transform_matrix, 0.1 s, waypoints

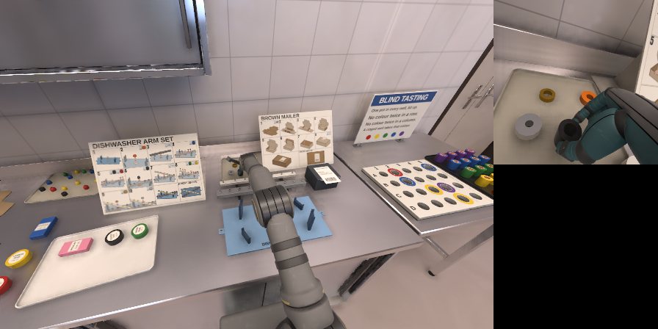R 732 29 34, 26 34 -91, 80 -60 1, 13, tips 12 20 104, 13 56 105, 5 37 55. Base. Camera 25 142 624, 78 -16 -61, -20 -98 0
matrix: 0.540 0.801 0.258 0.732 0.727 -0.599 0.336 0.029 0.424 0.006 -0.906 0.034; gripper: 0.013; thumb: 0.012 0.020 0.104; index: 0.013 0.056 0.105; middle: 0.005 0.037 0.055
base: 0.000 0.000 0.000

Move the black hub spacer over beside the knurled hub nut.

matrix: 0.545 0.800 0.249 0.730 0.726 -0.599 0.338 0.035 0.420 -0.004 -0.908 0.023; gripper: 0.000; thumb: 0.013 0.023 0.104; index: 0.014 0.053 0.105; middle: 0.005 0.037 0.054
